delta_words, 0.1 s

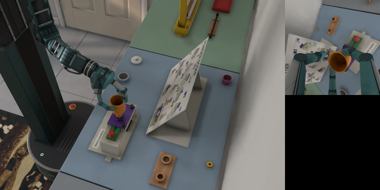R -85 914 695, 53 81 -25, -72 59 36, 54, tips 0 -28 149, 34 20 152, -34 20 152. Base. Camera 1159, 0 78 62, 100 0 0

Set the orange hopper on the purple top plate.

R right 1 down 7 away 3 tipleft 1 close 15t500500500i485491496m515491496 B500500500
